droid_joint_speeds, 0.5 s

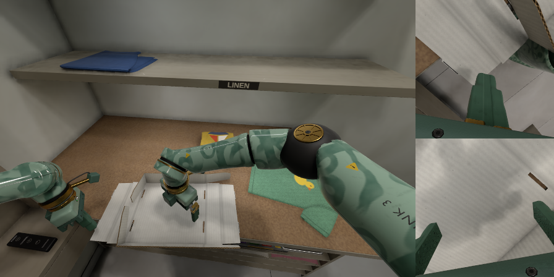R joints 95 -14 -115 73 -107 78 -81, 406 120 67, 0 0 -100, -56 -83 0, 109. L joints 38 85 -58 117 112 -78 -1, 319 381 65, -10 -24 -97, -75 -62 23, 0. Torso joints 337. Base. Head 6 40. Camera 151 9 582, 76 7 -65, 10 -100 0

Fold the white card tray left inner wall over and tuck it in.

[0.00, 0.02, 0.03, 0.14, -0.08, 0.03, 0.59, 0.01, -0.09, 0.08, -0.04, -0.19, 0.27, 0.22, -0.01, 1.00, 0.000, 0.000, 0.000, 0.000, 0.00, 0.00]
